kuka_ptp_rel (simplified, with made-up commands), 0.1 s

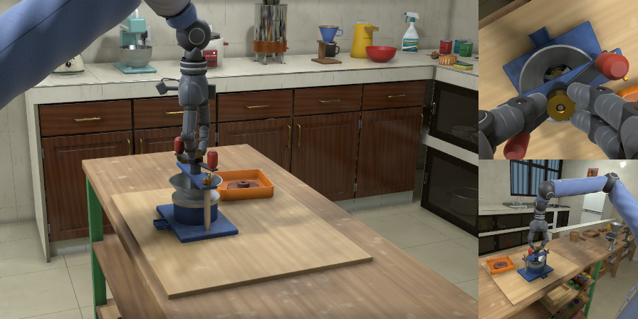R joints 130 23 -114 106 -73 33 113, 709 -47 199, 0 1 -100, 55 84 1, 21, tips 0 -23 177, 15 19 179, -15 24 179. Torso joints 549. Base. Camera 207 -1338 616, 41 86 -30, 90 -43 2

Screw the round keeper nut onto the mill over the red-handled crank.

PTP_REL {A1 0.92, A2 -0.20, A3 -0.52, A4 -0.19, A5 0.32, A6 0.82, A7 -0.14}
GRIP(27.4)
SET_thumb({thumb_x 0.0, thumb_y -3.1, thumb_z -0.3})
SET_index({index_x 0.0, index_y 3.7, index_z -0.3})
SET_middle({middle_x 0.0, middle_y 3.0, middle_z -0.5})
